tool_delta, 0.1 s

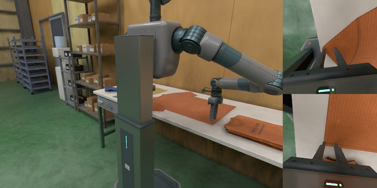R 503 518 1075, 0 100 -1, 71 1 70, 38. L 57 515 1349, 0 100 0, 71 0 71, 38. Base. Camera 1356, 0 30 96, 100 1 0

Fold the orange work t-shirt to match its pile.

R500500503500500500497 L501498507500500501497 B500500500
